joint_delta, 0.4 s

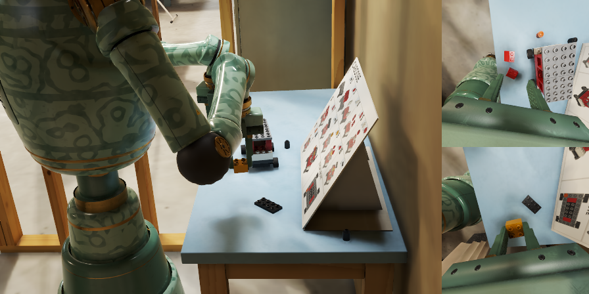R joints 19 34 -47 126 85 -135 38, 298 -169 873, 0 0 -100, 94 -33 1, 31. L joints 36 22 -63 106 79 -128 -24, 365 93 853, 6 6 -100, 72 -69 0, 50. Torso joints 399. Base. Camera -141 -1210 1440, 32 85 -42, 92 -39 -8

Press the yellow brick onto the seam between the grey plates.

R632321444320532439560469 L424541432518328635337500 B500500500
